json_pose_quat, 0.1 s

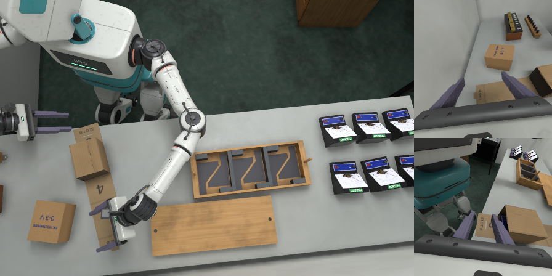R 342 -51 119, -39 66 -64, 83 55 7, 50. L 683 226 185, 45 -62 -64, -84 -55 -7, 110. Base. Camera 540 563 1227, -24 -6 -97, -26 97 0
{"right": {"position": [0.342, -0.051, 0.119], "rotation": [0.358, -0.417, -0.804, -0.227], "gripper": 0.050}, "left": {"position": [0.683, 0.226, 0.185], "rotation": [0.174, 0.790, -0.443, 0.385], "gripper": 0.110}, "base": [0.000, 0.000, 0.000]}

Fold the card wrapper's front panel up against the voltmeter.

{"right": {"position": [0.336, -0.044, 0.104], "rotation": [0.343, -0.402, -0.809, -0.257]}, "left": {"position": [0.691, 0.220, 0.167]}}
